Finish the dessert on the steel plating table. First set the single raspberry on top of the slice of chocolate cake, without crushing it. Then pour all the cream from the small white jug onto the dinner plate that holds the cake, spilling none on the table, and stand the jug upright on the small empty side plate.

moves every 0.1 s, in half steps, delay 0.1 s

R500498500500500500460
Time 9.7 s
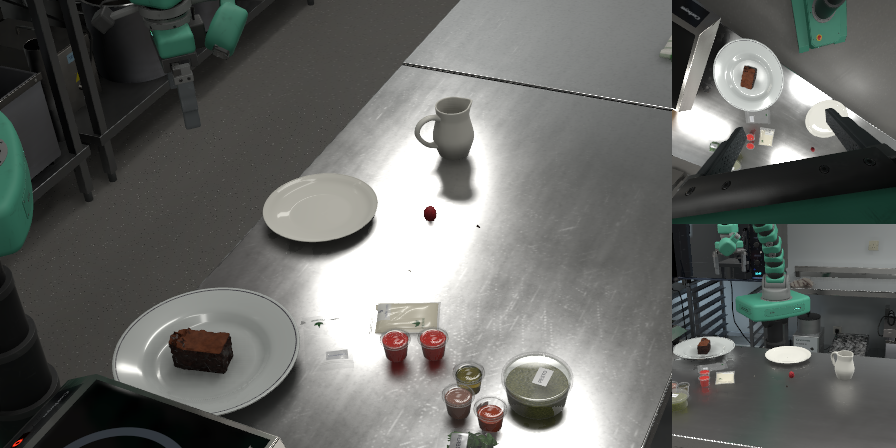C536 R433690586500600500471500596110e382621616

R512508507502502494460
R531524519504504484460
R551542533505508476460
R568554542508510469470
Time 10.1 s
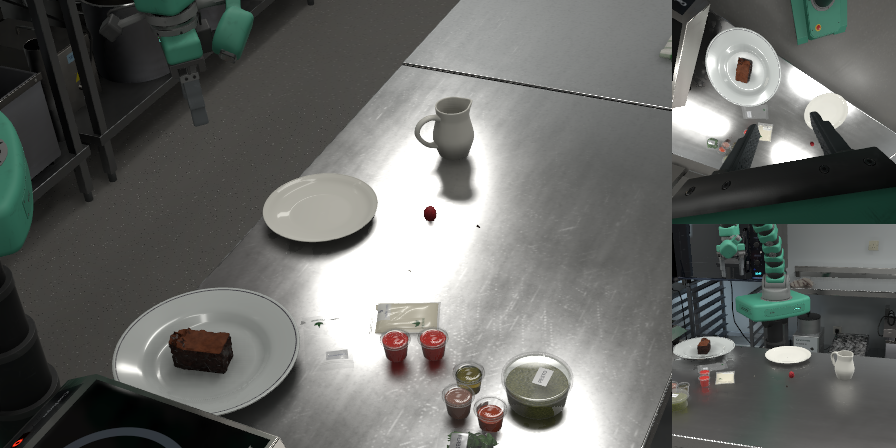C536 R438694588507600502473500596070e381622615

R577564545509512465500
R581564547508512464500
R580564548508512464500
R581564547506512464500
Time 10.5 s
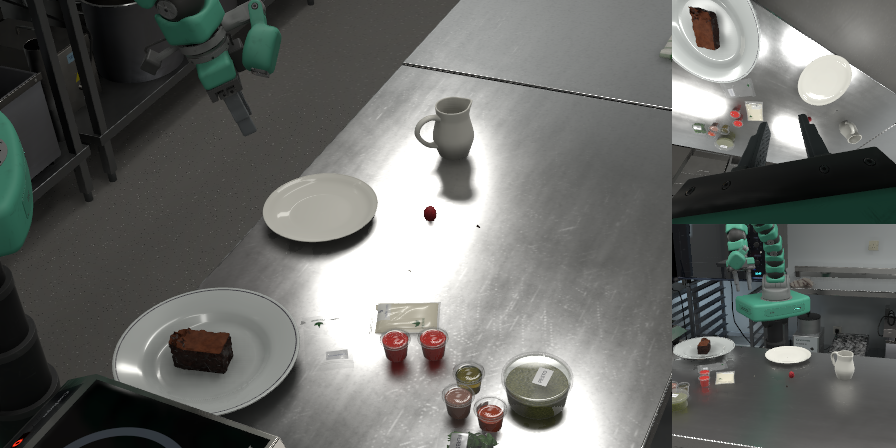C536 R455708598531595506481500598040e381627615

R579562546505512465500
R577564550504512467500
R579562546504514469500
R576564547503514471500
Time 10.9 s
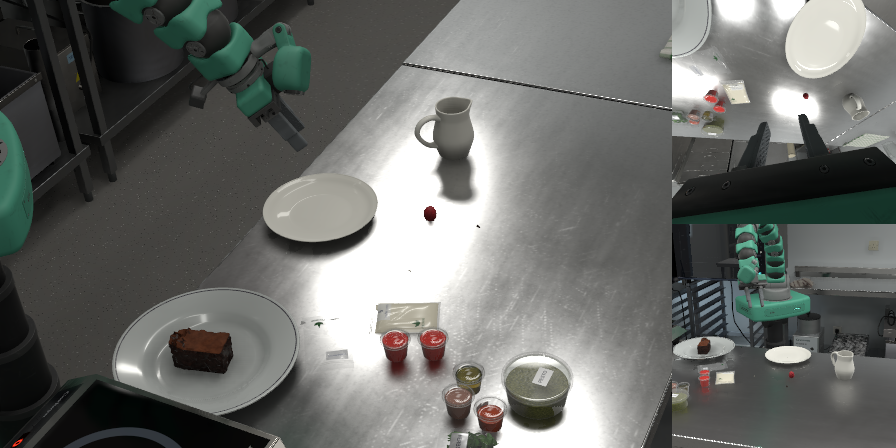C536 R472722608552585505490500600040e386636616

R577562545500514472500
R574564546501512477500
R573562548499512480500
R573564544500514483500
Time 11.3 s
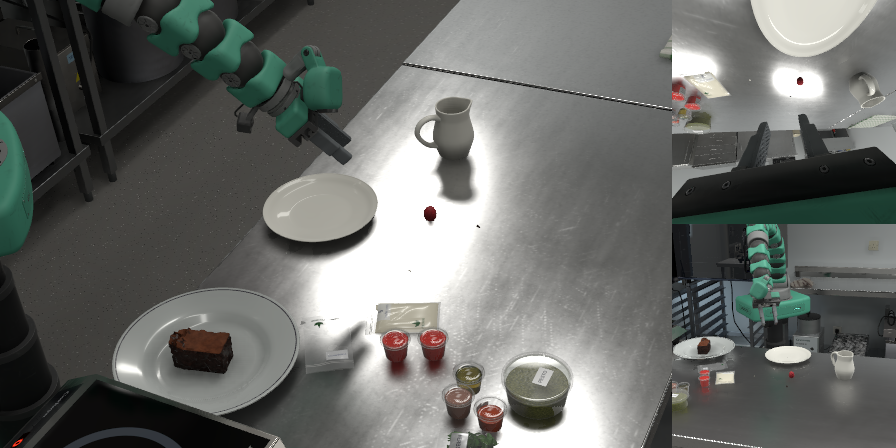C536 R489736618566575500500500600040e397648622

R571564545500514485500
R570568540499512487500
R566572539497510486500
R560576532497510486500
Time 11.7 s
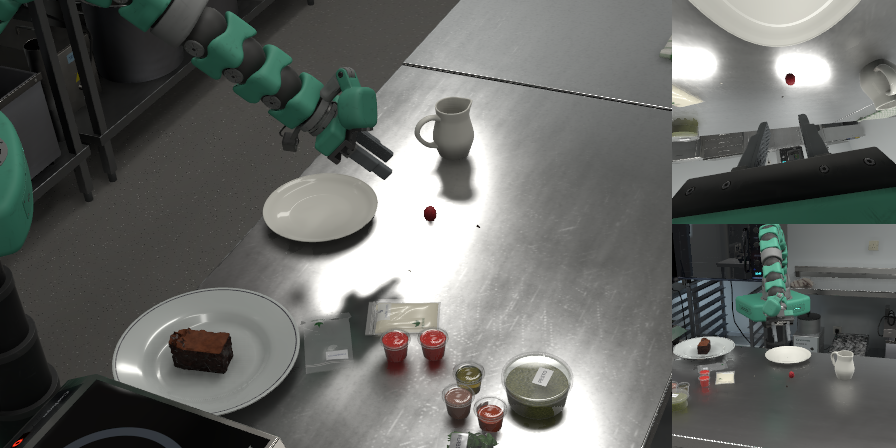C536 R505751627573568494509500600040e412662633

R547568523499506487500
R531558510500504489500
R517532500499502491500
R506514500
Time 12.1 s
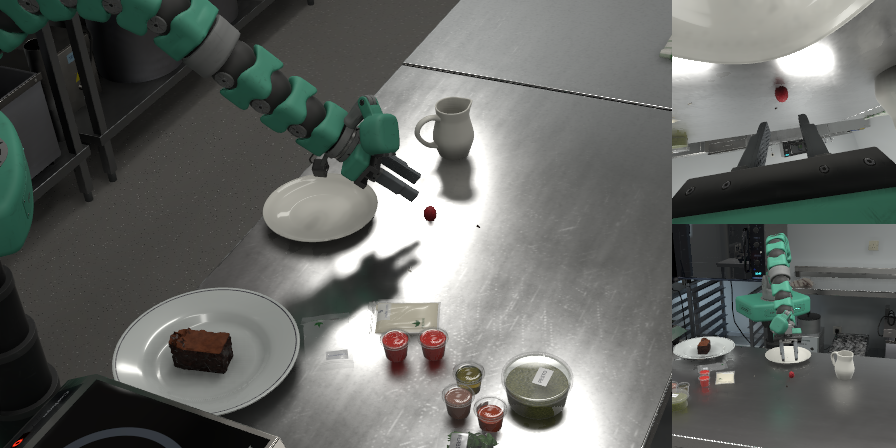C536 R514765631577563490513500599040e422678639

hold
hold
R497498501
hold
hold
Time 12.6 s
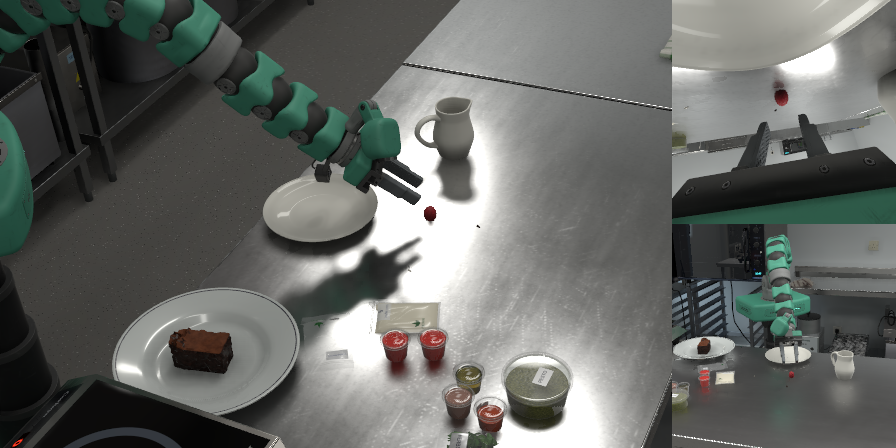C536 R515766631578562490513500599040e422681639

R496496499
hold
hold
R500496500
hold
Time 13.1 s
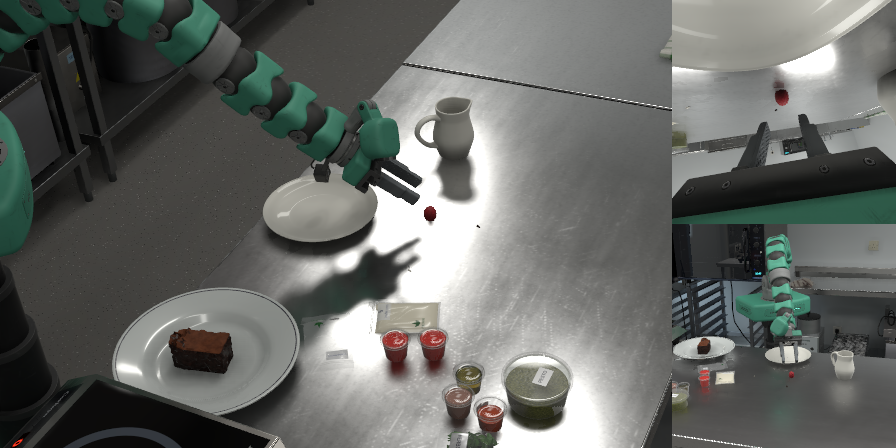C536 R514766630578562490513500599040e422681639

R500500500500500500497
R508514501500500500496
R516530502
R521540502
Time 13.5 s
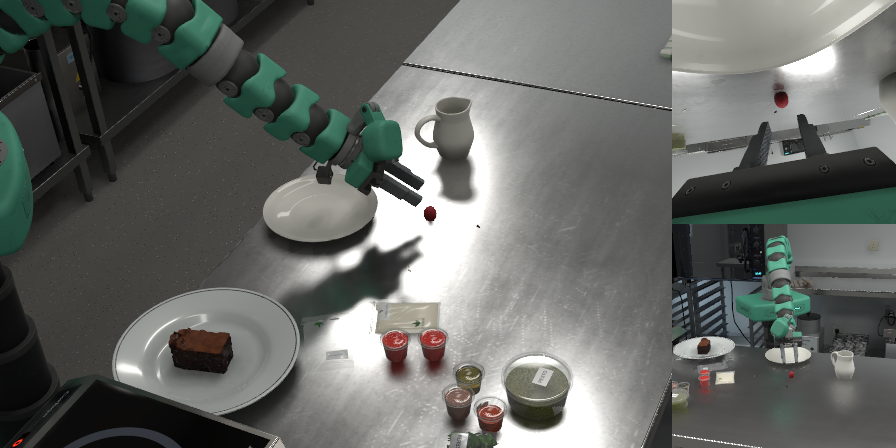C536 R516768631578562490513500599036e423682640

R522536500499500497497
R519530497
R512522498500500500497
R504506500
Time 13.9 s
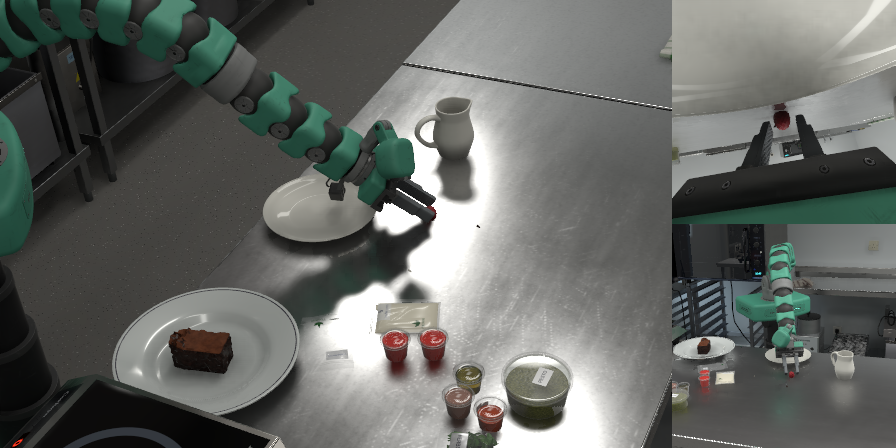C536 R520777630578562490513500599030e427692642

R501498498501500498497
hold
R498496499500500500497
hold
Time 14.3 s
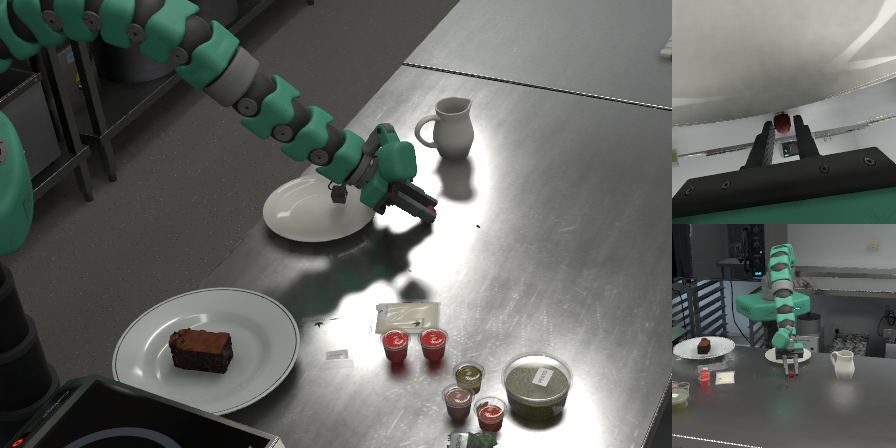C536 R520777630578562490513500599024e428693642

R500496500500500500497
hold
R498498499500500500497
hold
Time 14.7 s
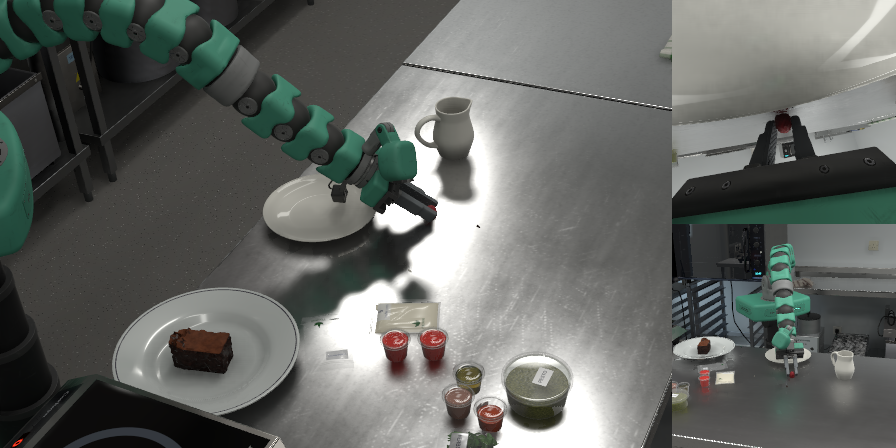C536 R521777631578562490513500599018e428693642

hold
hold
hold
R494474493498502499500
R485452483498504499500
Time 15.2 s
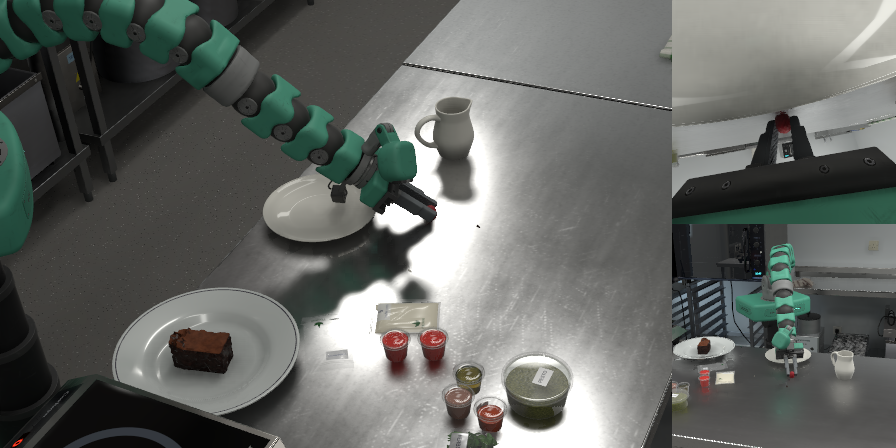C536 R520777630578562490513500599018e428693642

R467438470500506500500
R452438453500510500500
R437446441499512502500
R428454431499514502500
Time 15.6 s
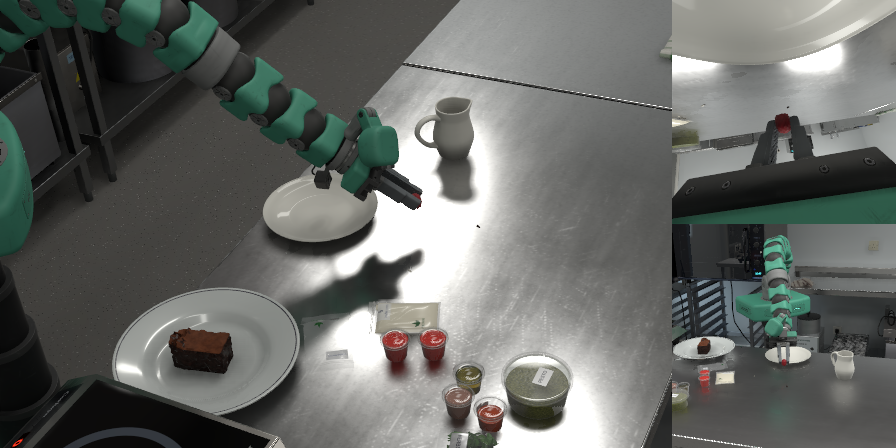C536 R513764623578561485519500598018e421682636

R424464425500516500500
R421470426502516501500
R422476424501516503500
R420478424499516502500
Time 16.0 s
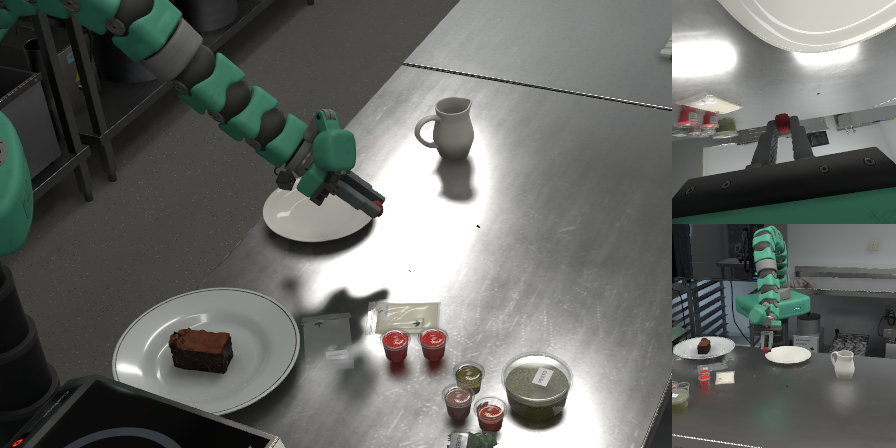C536 R496757608576561477529500596018e411671626

R420482424499516502500
R420488426501516503500
R421486422500516500500
R417492422499516502500
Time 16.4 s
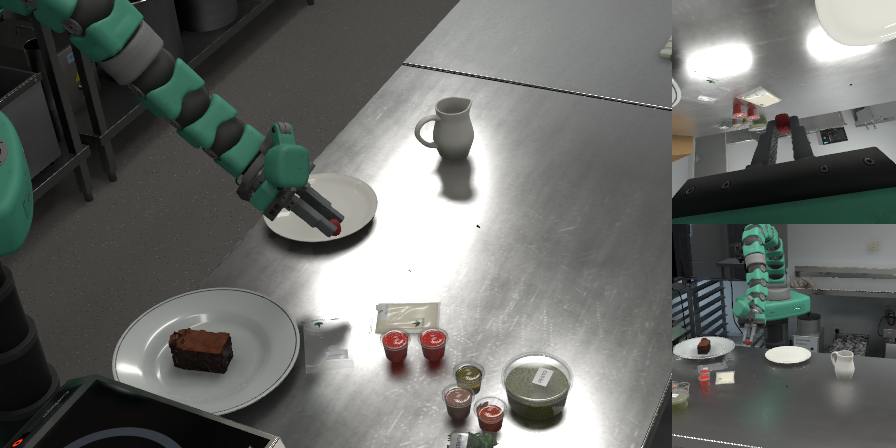C536 R479754592572561468540500591018e399665616

R419496423499518502500
R419496423500518500500
R419500423502516501500
R419502423501516503500
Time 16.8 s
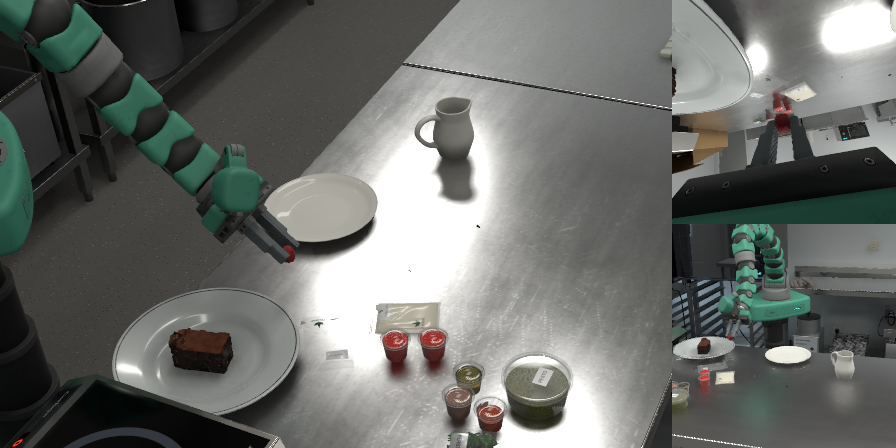C536 R462753576568561460551500586018e386662605

R419508423499518502500
R418512425499518502500
R421514428502516501500
R427514433500514500500
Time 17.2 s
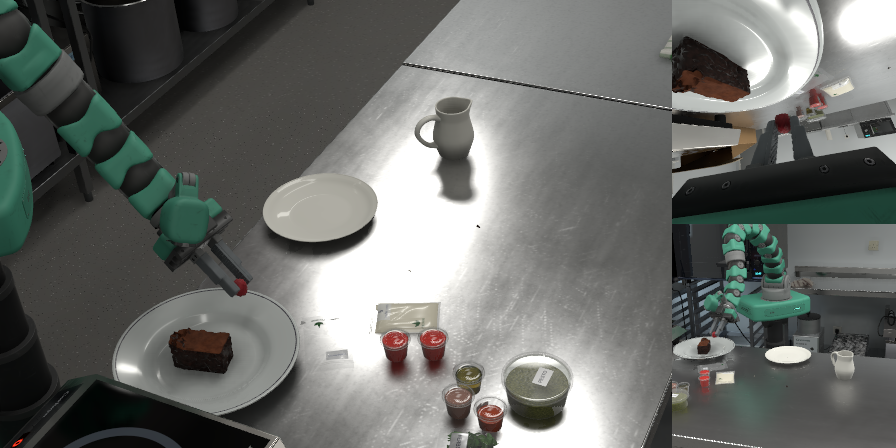C536 R445755560562561452561500579018e374663595

R440514444499512502500
R458514460499510502500
R476508478
hold
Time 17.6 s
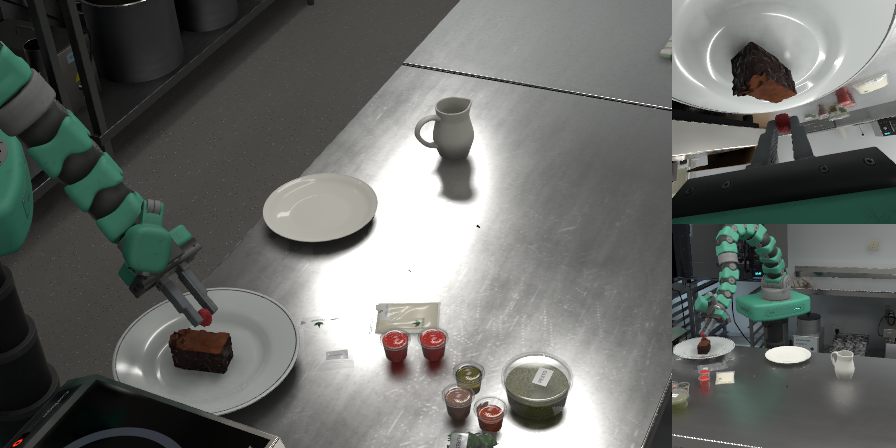C536 R433758549558562447567500574018e365665587

hold
hold
hold
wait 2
R503498499
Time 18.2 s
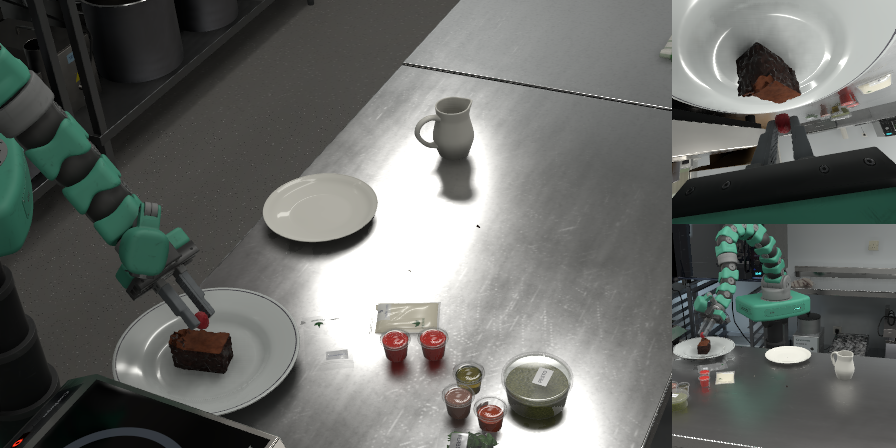C536 R433758549558562447567500574018e364666587

hold
R500498500
hold
hold
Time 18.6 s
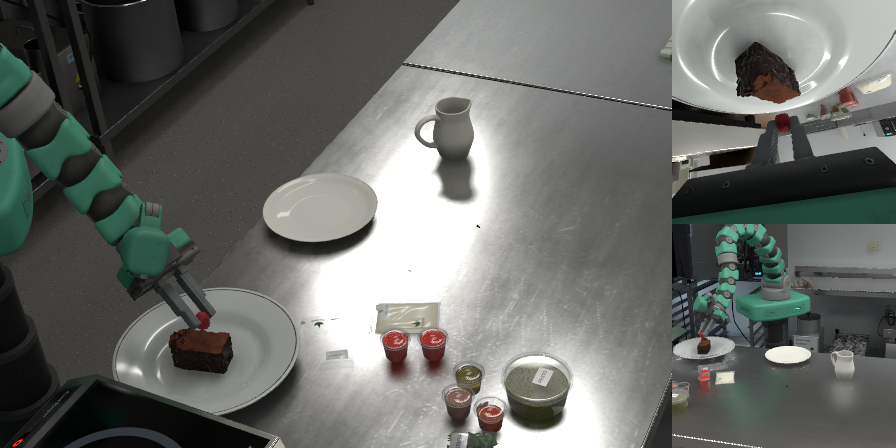C536 R433758549558562447567500574018e365666587

R498510499
R498522499e495526485
R497526501
R497522501503502499500
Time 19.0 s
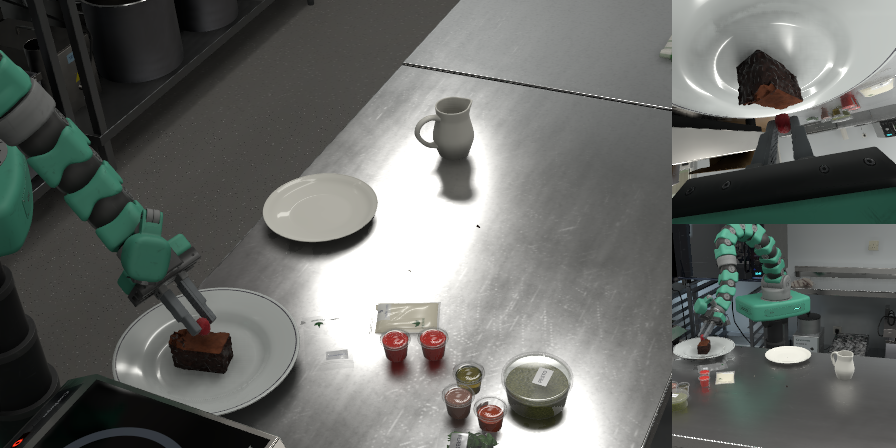C536 R433762548558562447567500574018e364668586

R500518500
R500512500500500500500
hold
hold
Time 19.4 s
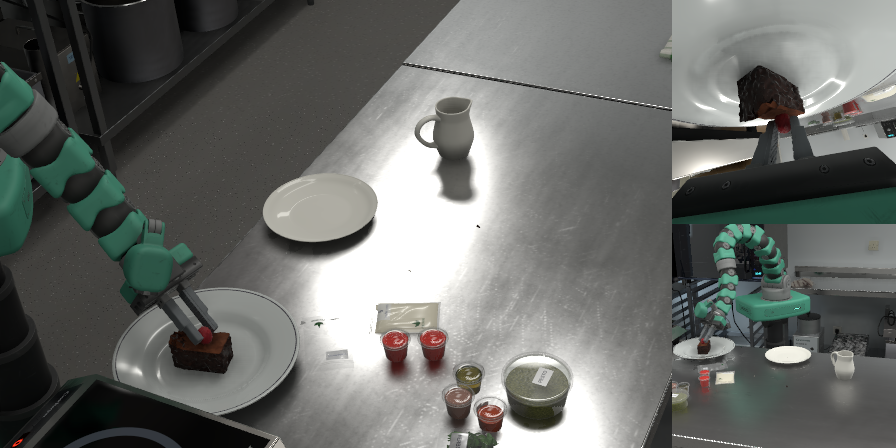C536 R433765549558562447568500574018e365672584

hold
R500498500500500500520
hold
hold
hold
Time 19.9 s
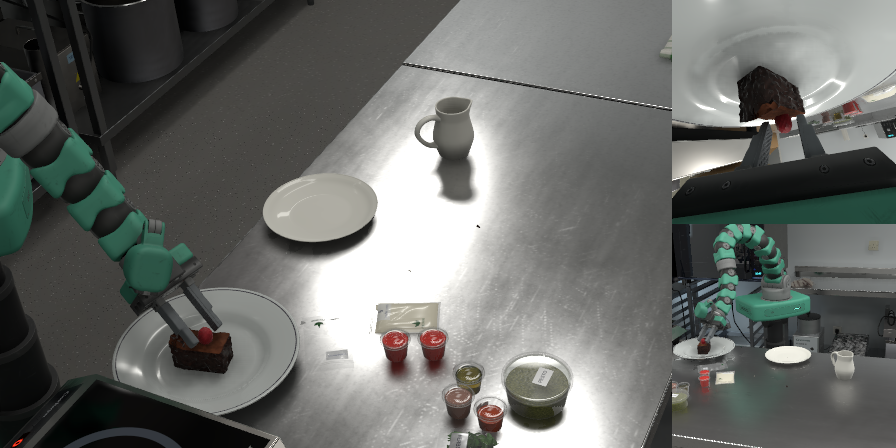C536 R433765549558562447568500574038e365673584

R497490501
R491472505
R485452511
R477438519
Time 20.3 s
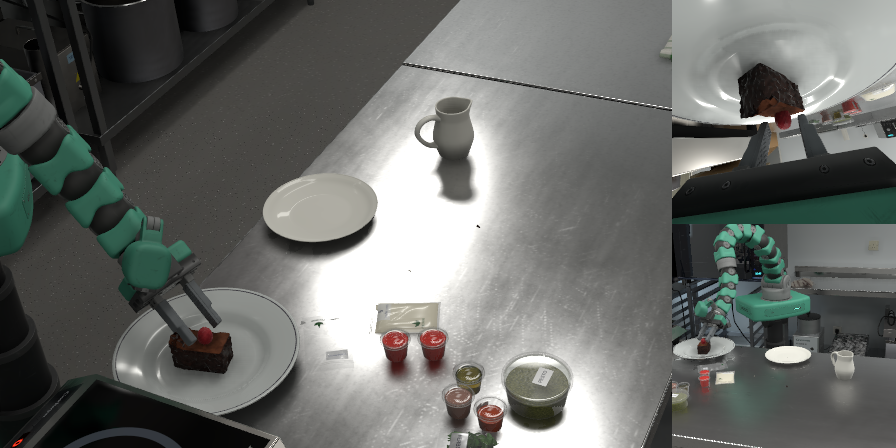C536 R432763549558562447568500574038e364670585

R480450518
R489476511
hold
R500498500
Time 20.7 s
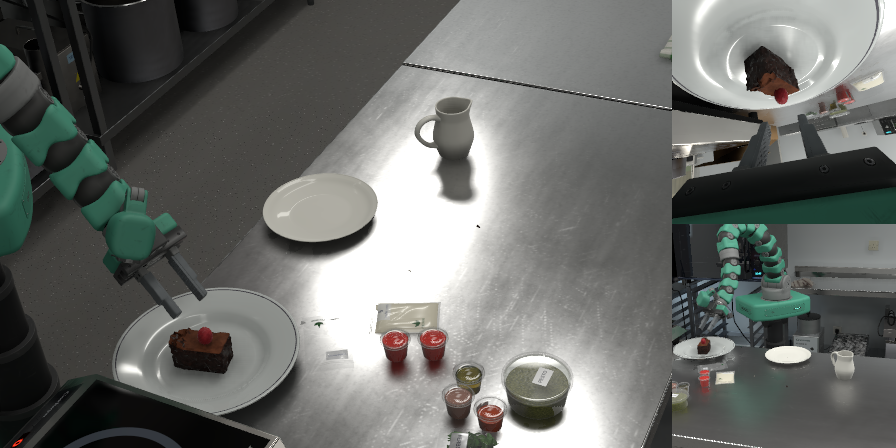C536 R429754552558562447568500574038e360661589

hold
R508496512500496500540
R523492535500492500540
R539488558498486499540
R554486575498480499540
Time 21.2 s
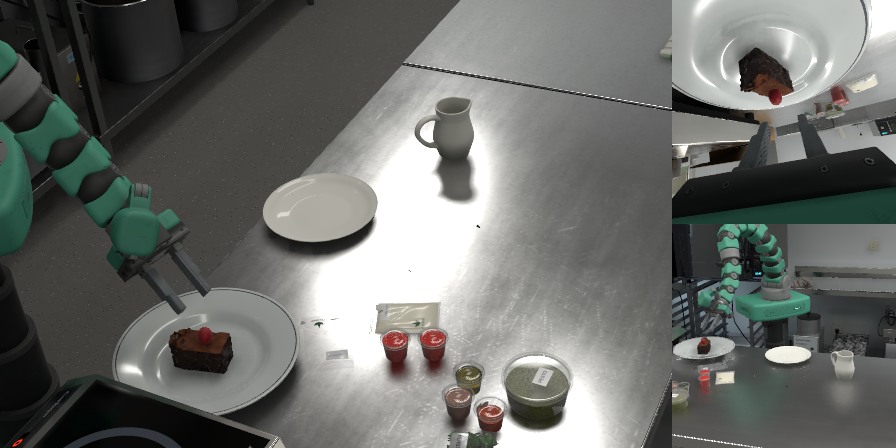C536 R431753555559562449566500575038e361661591

R560484584500478500540
R562484589500478500532
R562484589501476498500
R563484587501476498500
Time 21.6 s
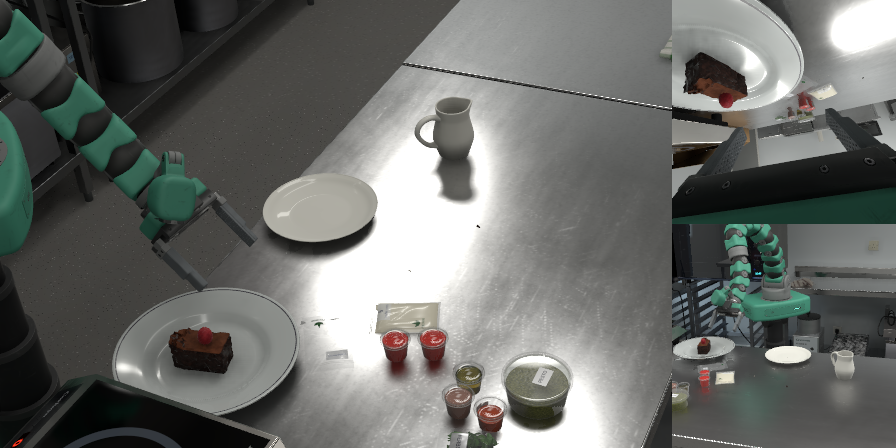C536 R443750573566562458554501584110e369658600

R561484586501476498500
R562486589501476498500
R559488590500476500500e533502532
R560490592500476500500e534504533
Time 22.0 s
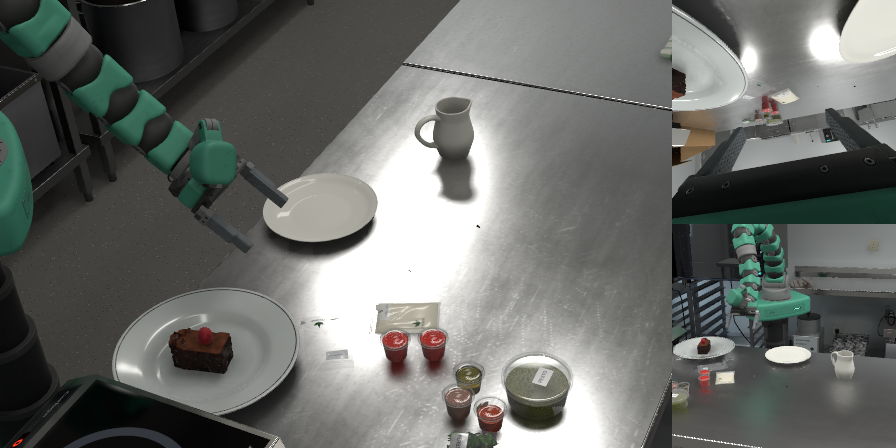C536 R457747592573561470538500592110e377656608

R561490591501476498500e536504534
R560490588501476498500
R559492590501476498500
R559496592501476498500
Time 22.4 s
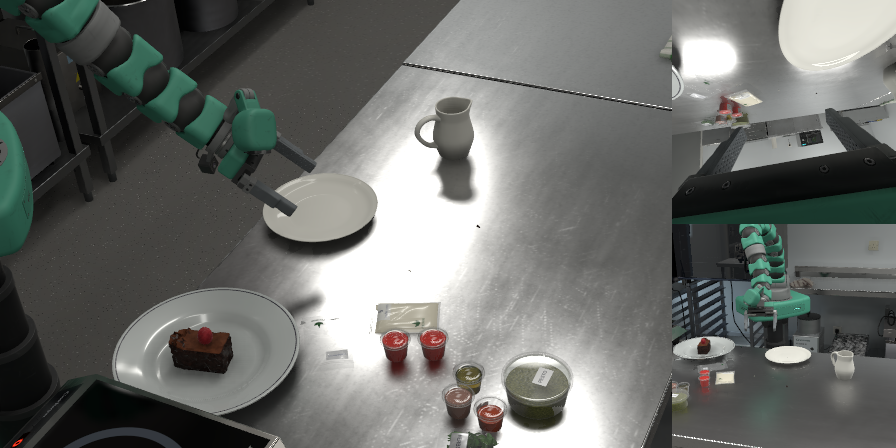C536 R471745612577561483522501598110e386656617

R559498590501476498500
R560496588501476498500
R559498590501476498500
R559502590501476498500
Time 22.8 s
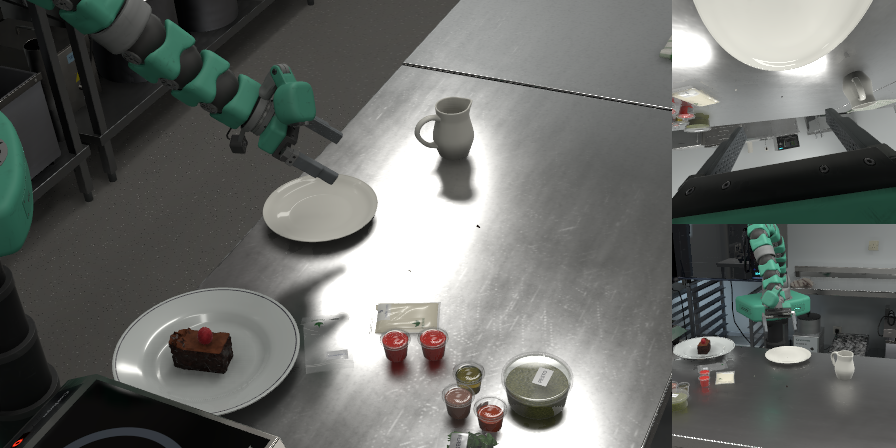C536 R484745631579561496504500600110e395658625

R563504587501476498500
R560508588501476498500
R555504573501480496500
R538506551501486498500
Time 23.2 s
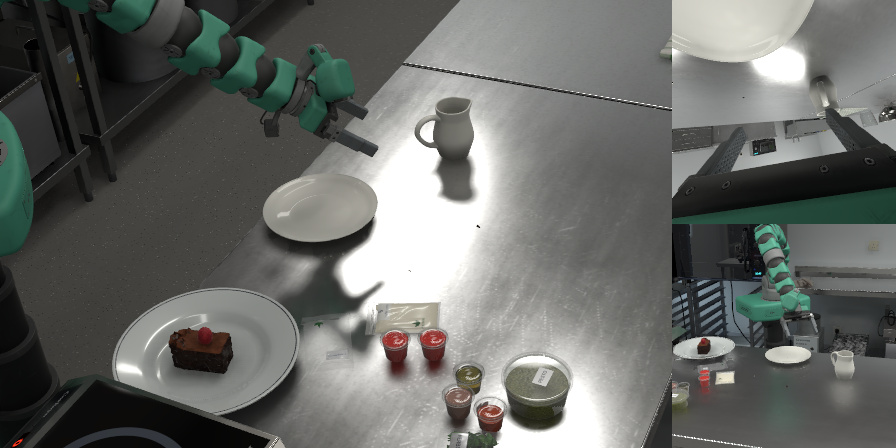C536 R498747651578561510487500599110e405664633

R526504532501490498500
R522504530501490498500
R527502530501492498500
R527508530498492499500e503542536
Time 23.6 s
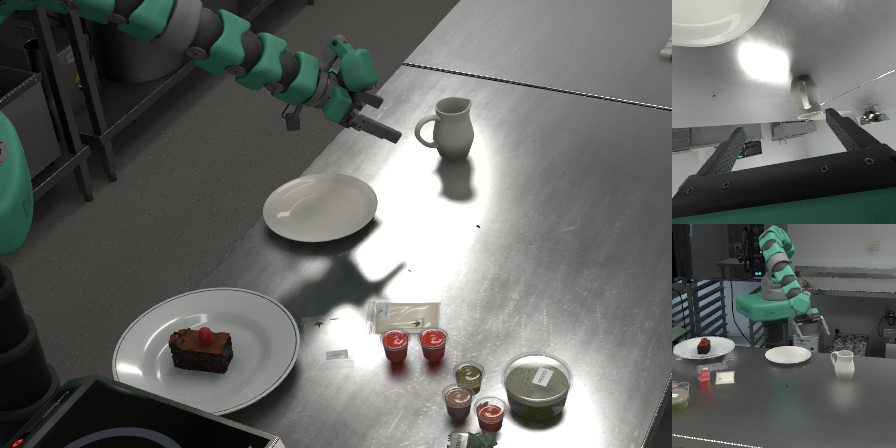C536 R505748660577561518477500597110e408671637

R529514531498492499500e513542548
R533516532500490500500e520534553
R536514534500490500500e529530558
R538514530498490499500e532532560
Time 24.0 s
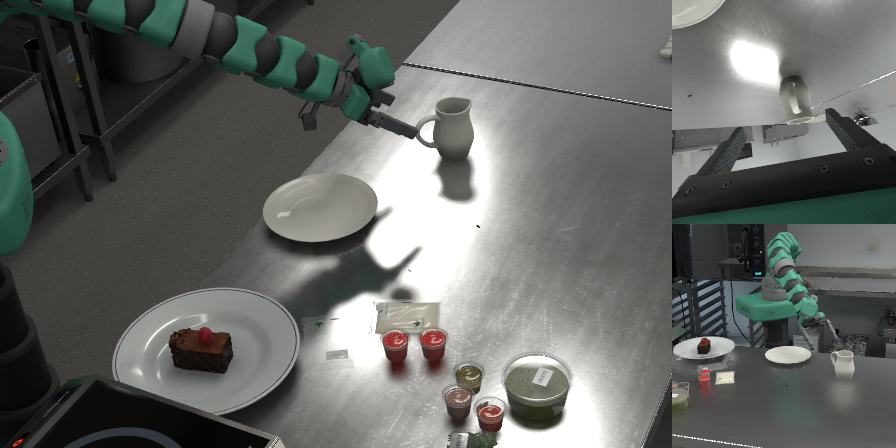C536 R511751667575561524470499595110e411680646

R536516529499490497500e532538555
R525514518e522530537
R512502507501498498500
hold
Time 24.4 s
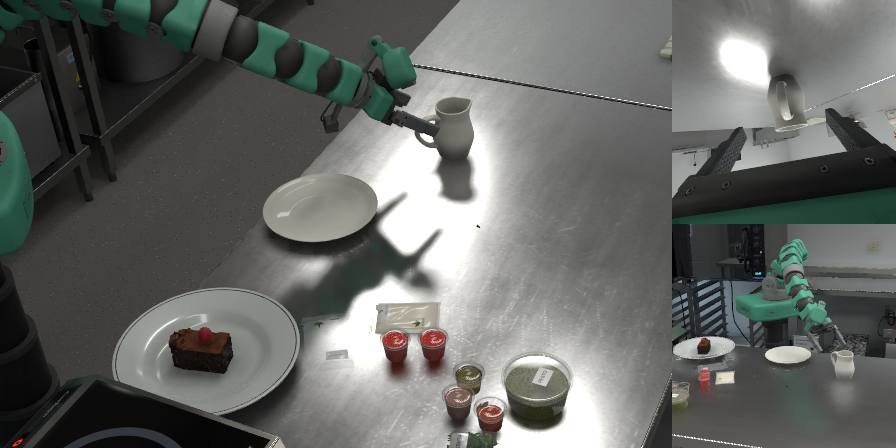C536 R519755673574561529463500593110e417687657

hold
hold
R498496499
R496494499
hold
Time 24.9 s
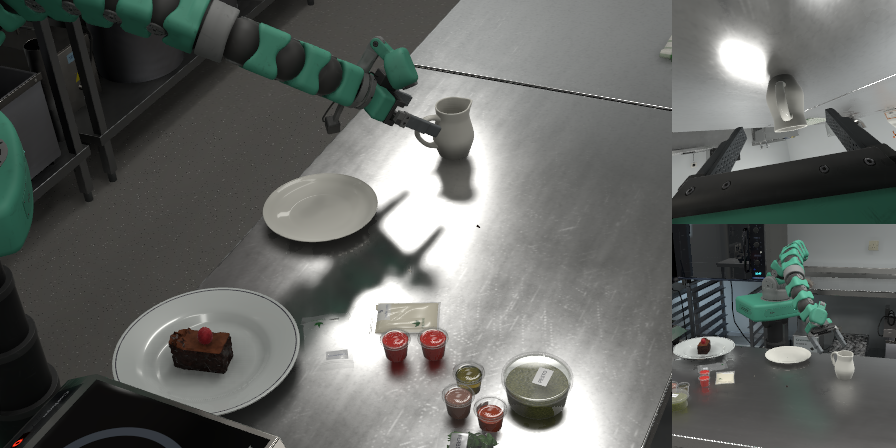C536 R519755673574560530463500593110e417687658

hold
hold
R512512507e518514514
R528526515498498499500e534530528
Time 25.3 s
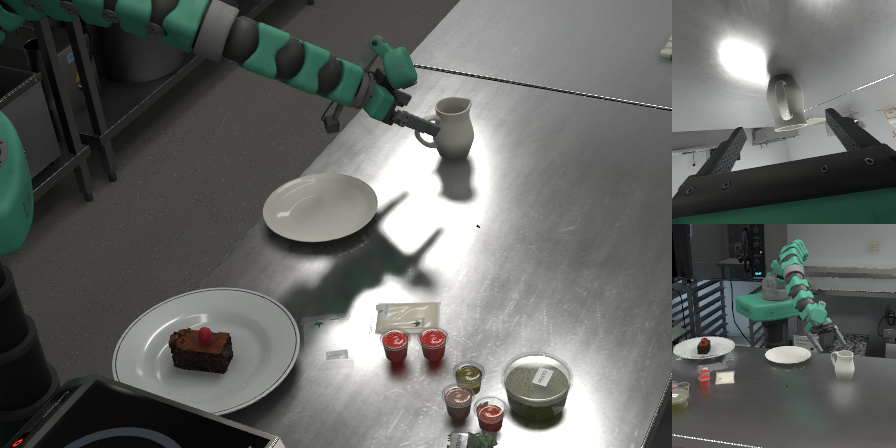C536 R519755673574560530463500593110e417687657

R543538521e541540533
R546538520500500500491e548550536
R545534518
R540530518
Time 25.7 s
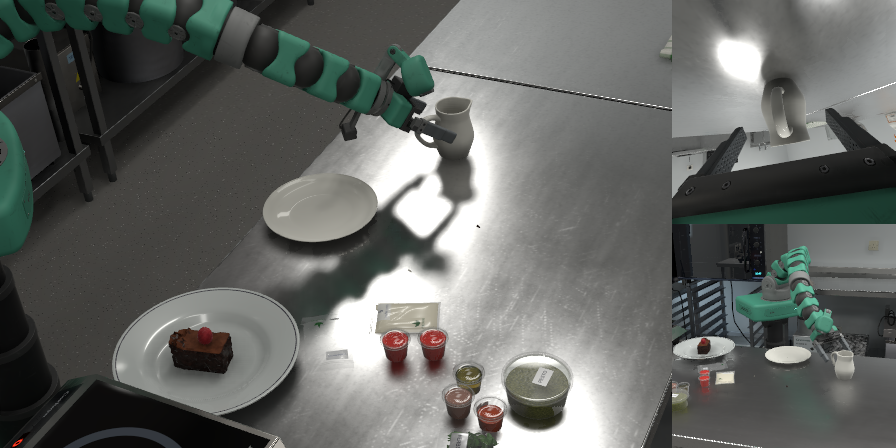C536 R527762677573561530462500592102e426695664

R529520514
R519512507
R507504503
hold
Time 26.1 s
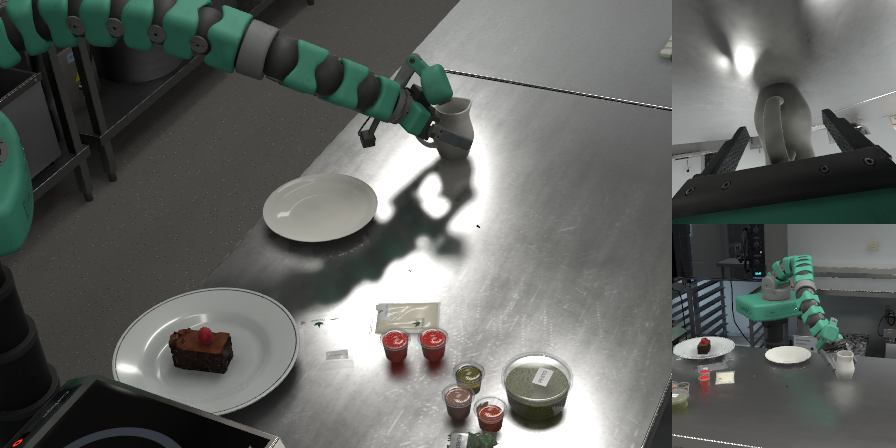C536 R534768681573561530462500592101e431704669

hold
R500494500498500499460
R500496500500500500460
R498496499500500500460
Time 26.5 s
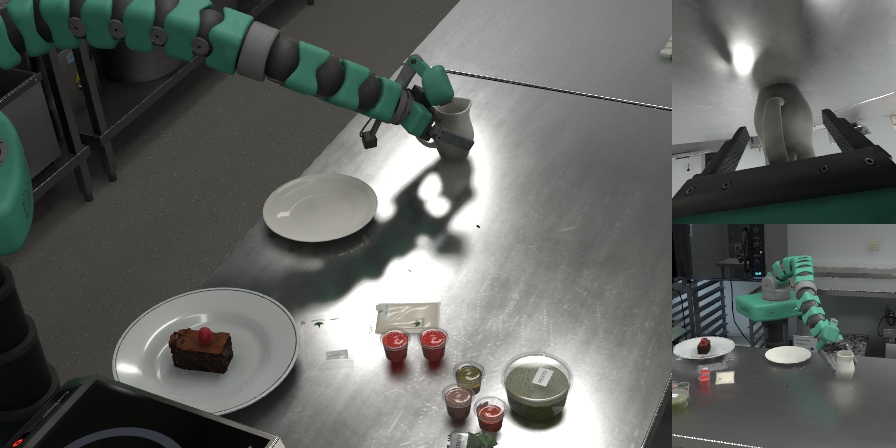C536 R535768681574561530462500592101e431705669

R499496497501500498460
R498496499501500498460
R500496500500500500490
R500496500500500500490
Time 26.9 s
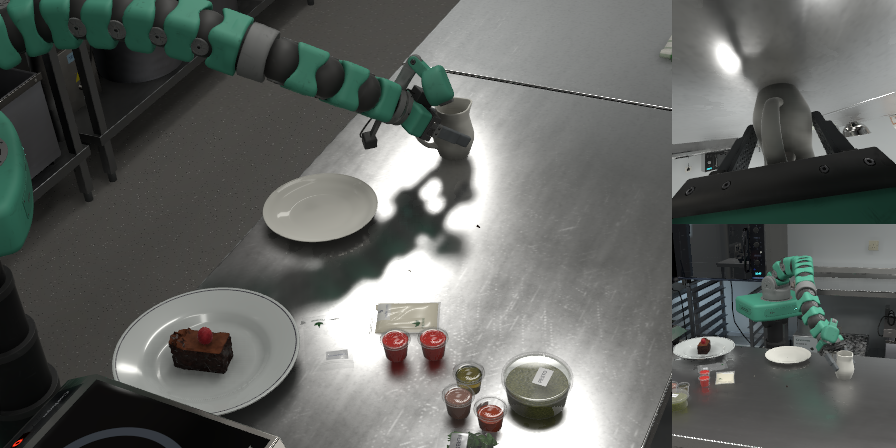C536 R535768681574560530462500592074e431705669

R498496499500500500490
hold
hold
hold
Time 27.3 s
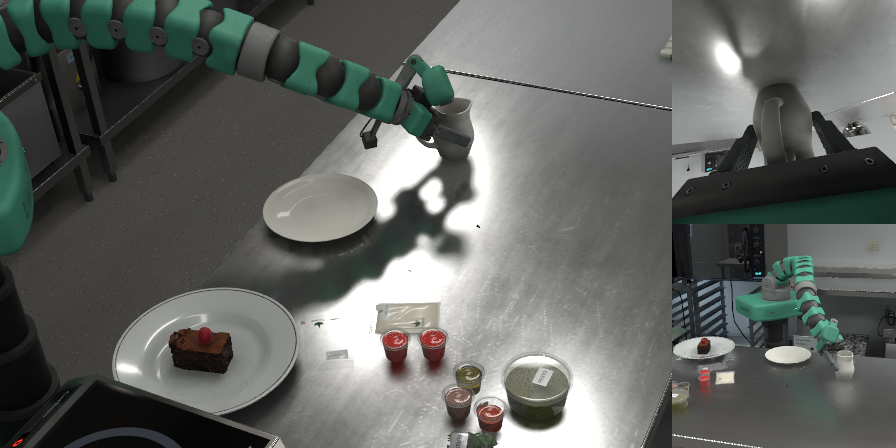C536 R535768681574560530462500592074e431705669

hold
R493476495
R486454486
R469440469
